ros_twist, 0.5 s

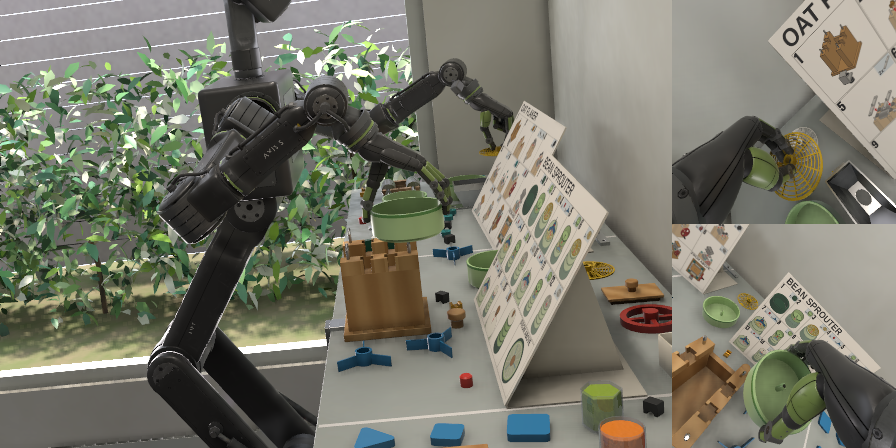R 330 -533 227, 0 0 -100, 98 18 0, 96, tips 15 -15 121, 21 110 121, 4 109 124, -12 106 122, -28 103 103. L 581 357 144, -1 0 -100, -98 17 1, 10, tips 15 -33 124, 24 -59 126, 6 -56 125, -10 -43 56, -22 -42 51. Base. Camera 341 -1897 583, -9 96 -26, 99 6 -13

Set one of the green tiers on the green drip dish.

right_twist: {linear: {x: 0.066, y: 0.224, z: 0.026}, angular: {x: -0.01, y: 0.00, z: 0.00}}
right_gripper: {position: 0.095}
right_thumb: {thumb_x: 0.000, thumb_y: 0.000, thumb_z: 0.000}
right_index: {index_x: 0.000, index_y: 0.000, index_z: 0.000}
right_middle: {middle_x: 0.000, middle_y: 0.000, middle_z: 0.000}
right_ring: {ring_x: 0.000, ring_y: 0.000, ring_z: 0.000}
right_little: {little_x: 0.000, little_y: 0.000, little_z: 0.000}
left_twist: {linear: {x: 0.001, y: 0.000, z: 0.001}, angular: {x: 0.00, y: 0.00, z: -0.01}}
left_gripper: {position: 0.000}
left_thumb: {thumb_x: 0.000, thumb_y: 0.000, thumb_z: 0.000}
left_index: {index_x: 0.000, index_y: 0.000, index_z: 0.000}
left_middle: {middle_x: 0.000, middle_y: 0.000, middle_z: 0.000}
left_ring: {ring_x: 0.000, ring_y: 0.000, ring_z: 0.000}
left_little: {little_x: 0.000, little_y: 0.000, little_z: 0.000}
cmd_vel: {linear: {x: 0.000, y: 0.000}, angular: {z: 0.000}}
